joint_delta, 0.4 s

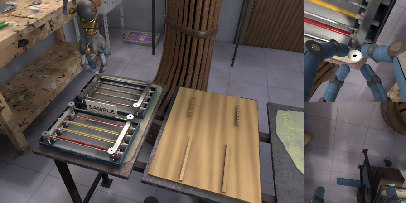R joints 84 65 -101 133 64 -100 -41, 462 -353 236, 0 0 -100, 0 100 0, 195, tips 0 -110 179, 109 0 179, 0 109 179, -109 0 179. L joints -64 74 112 96 -71 -71 150, 632 80 94, 0 0 -100, 99 14 0, 36, tips 0 27 178, 28 0 179, 0 -28 179, -28 0 179. Torso joints 489. Camera 1049 1027 730, -48 -59 -65, -77 63 -1

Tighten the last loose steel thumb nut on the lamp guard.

L498500504502502504523500t500500500i500499500m500500500r500501500
